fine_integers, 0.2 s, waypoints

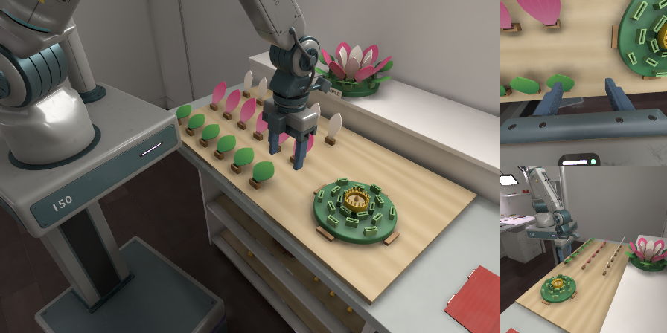R 396 311 109, 0 -4 -100, 98 -22 1, 65. Base. Camera 689 -186 549, -48 61 -63, 79 61 -2
39593,31085,10905,24249,19436,-432,6474,0,0,0

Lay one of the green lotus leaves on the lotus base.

35349,30575,9602,24227,19420,-637,6474,20,0,-1
